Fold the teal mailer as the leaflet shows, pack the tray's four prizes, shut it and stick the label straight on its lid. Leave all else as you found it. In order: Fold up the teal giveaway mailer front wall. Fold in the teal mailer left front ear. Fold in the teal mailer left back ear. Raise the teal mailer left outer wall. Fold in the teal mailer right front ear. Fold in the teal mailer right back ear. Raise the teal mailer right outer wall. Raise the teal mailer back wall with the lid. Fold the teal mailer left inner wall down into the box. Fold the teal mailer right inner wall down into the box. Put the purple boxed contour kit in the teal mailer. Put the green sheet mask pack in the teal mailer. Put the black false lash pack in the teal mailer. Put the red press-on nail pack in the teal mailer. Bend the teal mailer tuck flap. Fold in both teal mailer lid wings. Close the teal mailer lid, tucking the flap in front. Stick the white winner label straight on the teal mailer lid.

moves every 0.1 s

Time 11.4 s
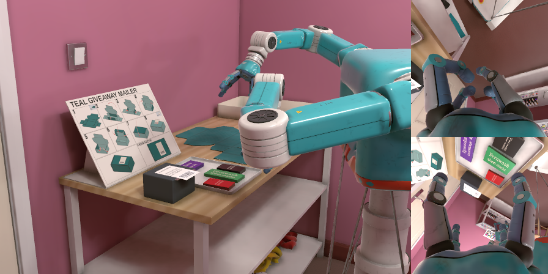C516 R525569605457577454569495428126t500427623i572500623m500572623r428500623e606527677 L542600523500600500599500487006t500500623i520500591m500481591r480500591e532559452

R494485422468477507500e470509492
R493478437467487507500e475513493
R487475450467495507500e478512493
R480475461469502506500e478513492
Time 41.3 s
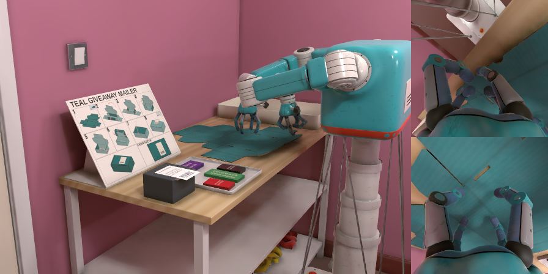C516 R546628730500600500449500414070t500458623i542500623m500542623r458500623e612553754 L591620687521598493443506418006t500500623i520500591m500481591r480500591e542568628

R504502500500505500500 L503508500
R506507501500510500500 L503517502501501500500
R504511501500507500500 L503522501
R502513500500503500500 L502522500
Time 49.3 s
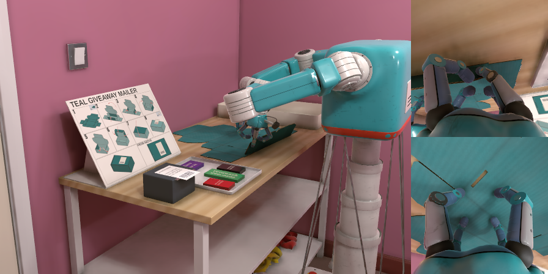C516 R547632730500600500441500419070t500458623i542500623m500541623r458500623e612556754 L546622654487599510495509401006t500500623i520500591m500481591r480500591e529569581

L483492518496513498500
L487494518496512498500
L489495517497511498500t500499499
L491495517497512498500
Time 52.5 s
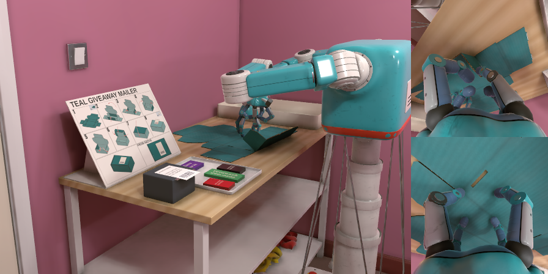C516 R547632730500600500441500419070t500458623i542500623m500541623r458500623e612556754 L550605662495600504457501410006t500500623i520500591m500481591r480500591e526558592

hold
hold
L493501504501493499500
L487502506503486499500
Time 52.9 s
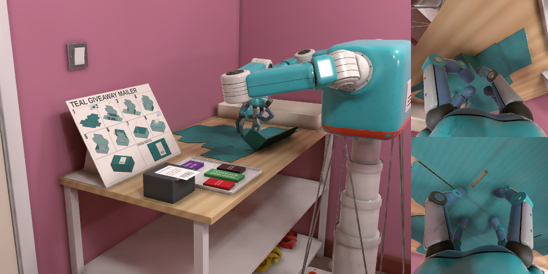C516 R547632730500600500441500419070t500458623i542500623m500541623r458500623e612556754 L549605662496600504461502408006t500500623i520500591m500481591r480500591e526558592

L484502507503484499500
L483502507503483498500
L484502507504483498500
L484502507504484499500
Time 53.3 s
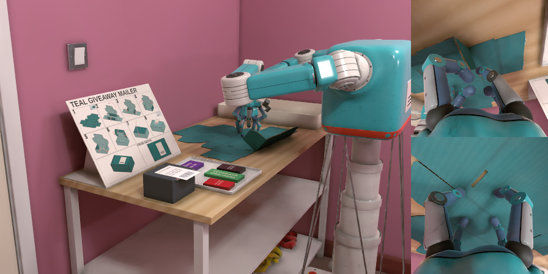C516 R547632730500600500441500419070t500458623i542500623m500541623r458500623e612556754 L542606665497600508485508401006t500500623i520500591m500481591r480500591e526560590

L483502507504484499500
L483502507504483499500
L484502507503483499500
L484502507503484499500
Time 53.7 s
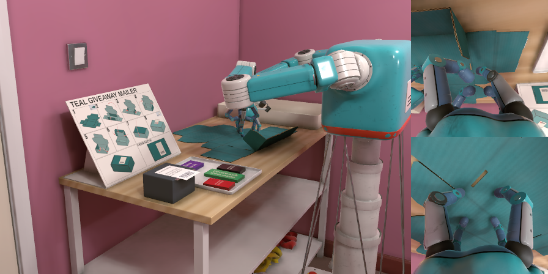C516 R547632730500600500441500419070t500458623i542500623m500541623r458500623e612556754 L535607668496599513511513401006t500500623i520500591m500481591r480500591e527561590

L483504507503484500500
L481506507502483501500
L478508508500483501500
Rt500500501 L476510508498484502500
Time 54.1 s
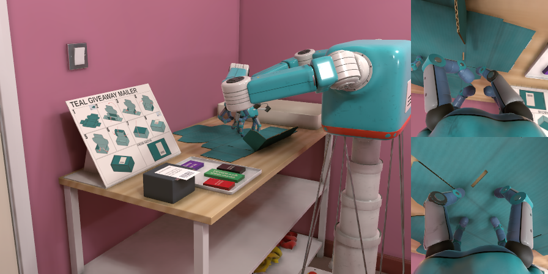C516 R547632730500600500441500419070t500458623i542500623m500541623r458500623e612556754 L527610671492599513536515408006t500500623i520500591m500481591r480500591e527563591

L475512508496484503500
L474513508495484503500
L473514508494484503500
L473515508494484503500
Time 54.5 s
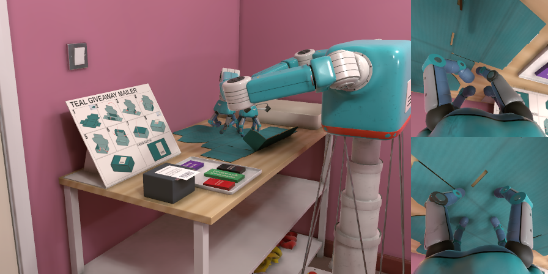C516 R547632730500600500441500419070t500458624i542500623m500541623r458500623e612556754 L516616674486599503557511418006t500500623i520500591m500481591r480500591e528564600

Ri500500501 L474514508495485503500
L474514508495485503500
L475516508495485503500
Rt500500499 L478518507496487503500
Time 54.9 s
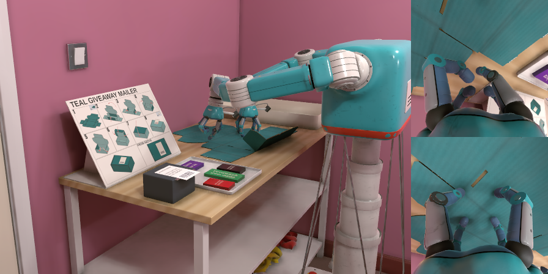C516 R547632730500600501441501419070t500458624i542500623m500541623r458500623e612555754 L504623677483598491574507433006t500500623i520500591m500481591r480500591e532565612

L485520504497492502500
L492520502499496501500
L497518501
L499514502
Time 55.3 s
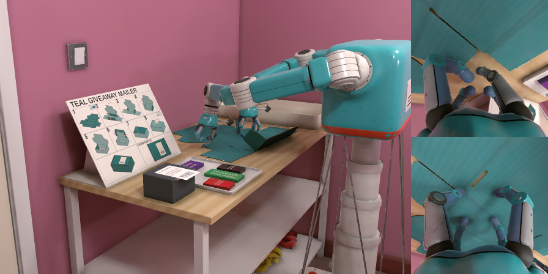C516 R547632730499600500441500419070t500458623i542500623m500541623r458500623e612556754 L500631678482598487579507440006t500500623i520500591m500481591r480500591e536568618

Rr499500502 L504508506
L507502511
Ri500500502 L507501512
L506501510
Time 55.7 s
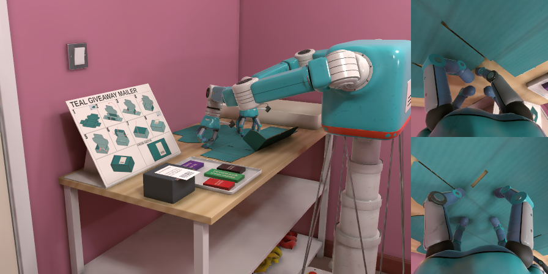C516 R547632730499600500441500419070t500458623i542500623m500541623r458500623e612556754 L503633681482598488579507439004t500498622i520500591m500481591r480500591e538569621

L504501506t500503502
L502501503500500500500
hold
Lt500504502
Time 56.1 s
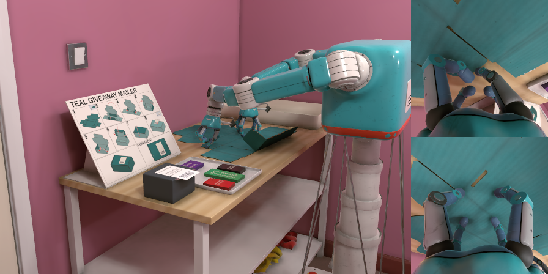C516 R547632730499600500441500419070t500458623i542500623m500541623r458500623e612556754 L503633682481597487580507440004t500498622i520500591m500481591r480500591e538569622

L502501503
Rr499500501 L504501505
L505501507t500505503
L505501507
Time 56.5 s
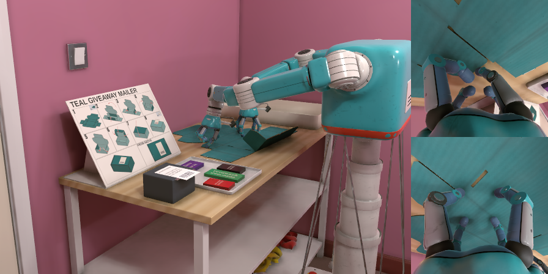C516 R547632730499600501441500419070t500458623i542500623m500541623r458500623e612556754 L503633682481597487580507440005t500499622i520500591m500481591r480500591e538568623

Lt500505503
hold
Lt500505503
L505502506502501498500
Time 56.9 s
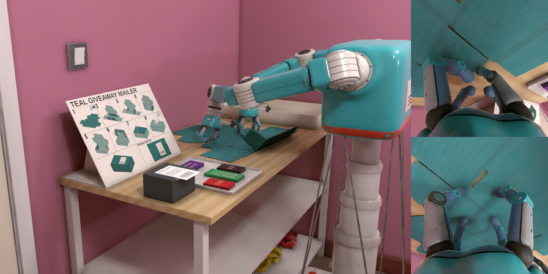C516 R547632730499600500441500419070t500458623i542500623m500541623r458500623e612556754 L503633682481597486580507440005t500499623i520500591m500481591r480500591e538568623

L506501506507501494500e495500491
L506500507513501489500t500506503
L506500507516501487500
L507500507517501487500
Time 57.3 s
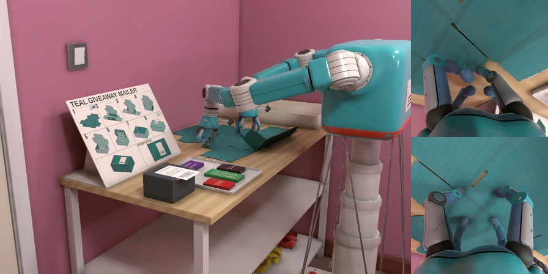C516 R547632730500600500441500419070t500458623i542500623m500541623r458500623e612556754 L503632682492600501581507441005t500499623i520500591m500481591r480500591e535569616

L507499507517501487500t500506502
L507499508517502487500
Ri499500502 L507497508517502487500
Rm500501500 L508494508517501488500
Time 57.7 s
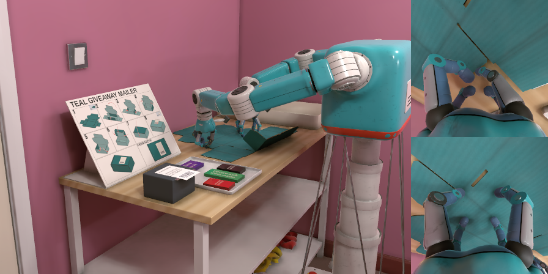C516 R547632731500600500441500419069t500458623i542500623m500541623r459500623e612556754 L503632682509597524582506443005t500499622i520500591m500481591r480500591e533574607

L508491509516501489500
L508488511514502490500
Ri499500503r498500502 L509488513511502492500t500507504
L510490512509501493500
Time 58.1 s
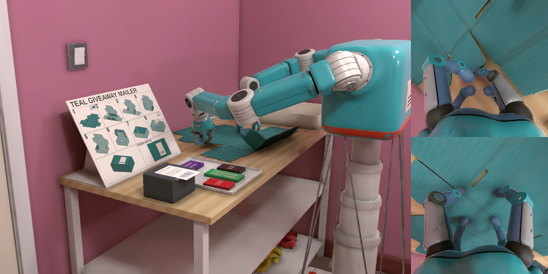C516 R548632731500600501441500420070t500458623i542500623m500541623r459500623e612556754 L503628682520590540583506444003t500497620i520500591m500481591r480500591e533576602

L509495511
L507500509503501498500t500510506
Ri500500502 L506501509t500511507
Lt500512508
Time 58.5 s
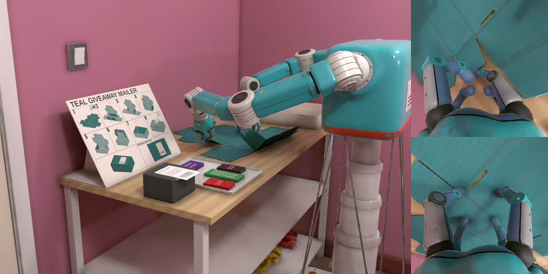C516 R548632731500600501441500420070t500458623i541500624m500542623r458500624e612556754 L504626683523586545583507445001t500495619i520500591m500481591r480500591e533577600

Ri500500501 L506501509
L508497512502502498500t500513508
L511492516504503497500t500515509
Rr499500500 L514490520505507500500t500516509
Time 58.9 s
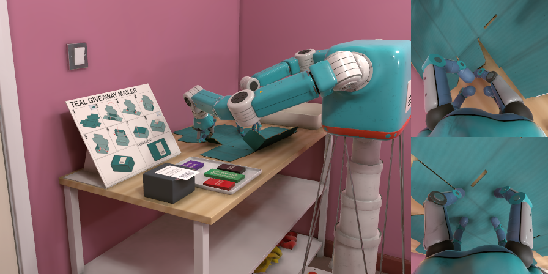C516 R548632731500600501441501420070t500458623i541500623m500542623r458500624e612556754 L505623685525584547583507444001t500495620i520500591m500481591r480500591e533576600

Ri501500501 L516492523505512504500t500518509
L518497525503515507500t500518509
Rr500500501 L518502525501515508500t500519510
L517507525500515508500t500521510
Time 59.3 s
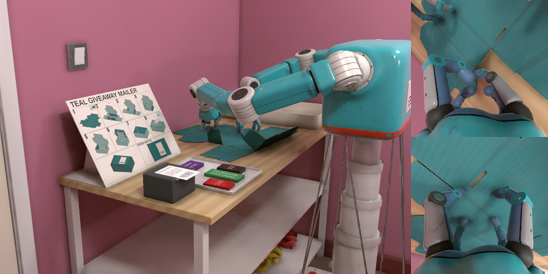C516 R548632731500600500441500420070t500458623i541500623m500542623r457500623e612556754 L511616693525584548570519431000t500494620i520500591m500481591r480500591e533574605

Ri502500502 L515511522499515509500t500520510
L514508521500514508500t500514505
Rm500499500 L513503520501514508500t500507502
L513507518501515509500t500502500
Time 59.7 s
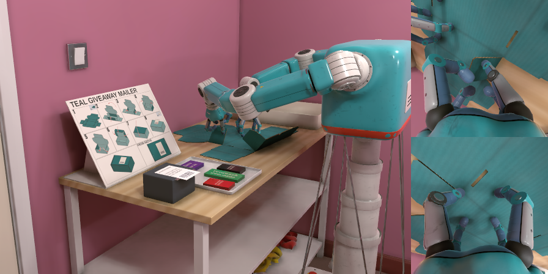C516 R548632731500600500441500420070t500458623i542500623m500542623r458500623e612556754 L518620702524587543550527418022t500515630i520500591m500481591r480500591e536574613

Rm500499501r499500502 L511511516500514508500t500498499
Rt500500501 L509514514500513507500
L507515512501513506500
Ri501500502 L504515508502512506500t500497499
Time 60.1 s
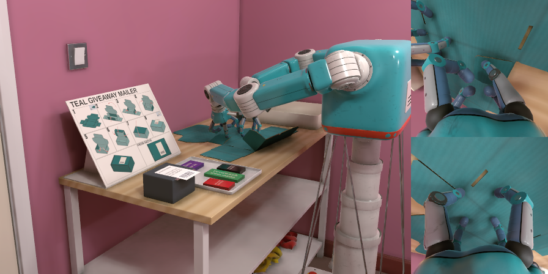C516 R548632731499600500441500420070t500458623i542500623m500542623r459500623e612556754 L522625707522589539531532410020t500514630i520500591m500481591r480500591e540574621

L502512505501510505500t500495498
L498498500498505504500t500494497e498493503
L494486495496501504500t500495497
L487475485496500503500t500494497
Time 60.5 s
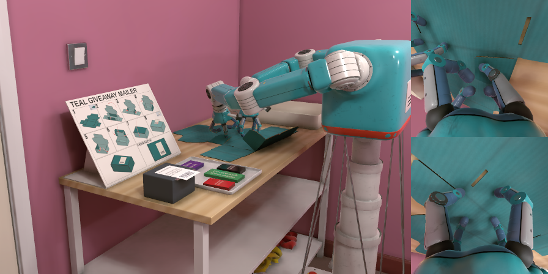C516 R548632731500600500441500420070t500458623i542500623m500542624r459500623e612555754 L522625708519592535517532407013t500507626i520500591m500481591r480500591e539572622

L483473477497500501500
L483480477497500501500t500495498
Rm500500499 L485485482496500502500
Rt500500499i500500502 L489483488495500503500
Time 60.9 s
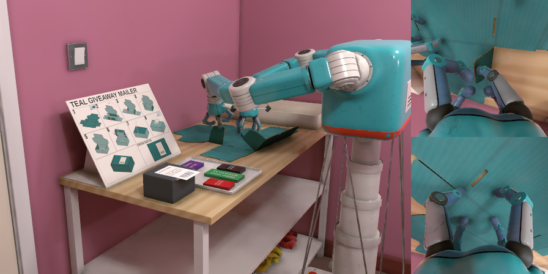C516 R548632731500600501441500420070t500458623i542500623m500542623r459500623e612556754 L515616698516594530516528405007t500501624i520500591m500481591r480500591e534567615

Rr498500501 L493479492495500503500
L496486496497500502500
hold
Rt500500501
